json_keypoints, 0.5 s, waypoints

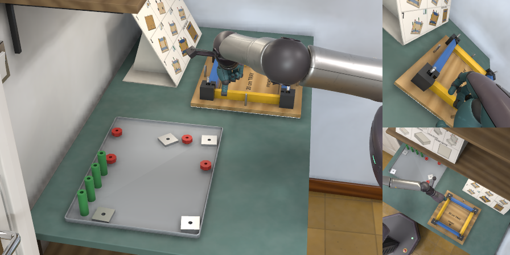R 551 -300 887, -3 -2 -100, 6 -100 2, 32, tips 16 15 111, 16 80 112, 6 43 74, -10 40 66, -21 39 60. Base. Camera 391 1155 1755, 15 -81 -57, -98 -18 0
{"arm": {"points": [554.8, -297.7, 1007.2, 549.6, -273.8, 886.9, 552.7, -325.8, 887.7], "thumb": [15.6, 14.6, 110.6], "index": [15.6, 79.9, 112.0], "middle": [6.1, 43.3, 73.9], "ring": [-9.7, 40.2, 66.0], "little": [-21.1, 38.9, 59.6]}, "base": [0.0, 0.0, 0.000]}

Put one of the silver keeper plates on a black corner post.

{"arm": {"points": [568.9, -166.6, 1002.2, 564.9, -139.8, 882.2, 570.5, -193.4, 882.2], "thumb": [15.7, 13.1, 110.8], "index": [15.3, 81.2, 111.4], "middle": [6.1, 43.7, 74.0], "ring": [-9.7, 40.3, 66.8], "little": [-20.9, 38.7, 60.3]}}
